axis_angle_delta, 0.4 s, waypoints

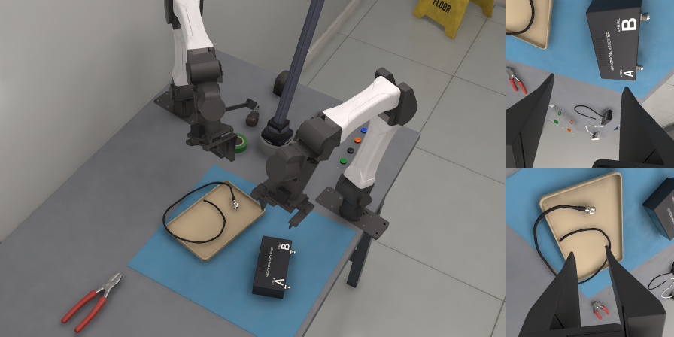R 232 4 147, 20 35 -91, 5 93 37, 34. L 309 222 157, 41 -13 -90, -8 98 -17, 75. Camera 1170 733 1395, -56 -38 -74, -62 79 6

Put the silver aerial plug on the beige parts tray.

right position: -0.4 -1.0 1.1; rotation: -0.15 -0.46 0.87 3.9; gripper: 3.4
left position: 0.0 0.0 0.0
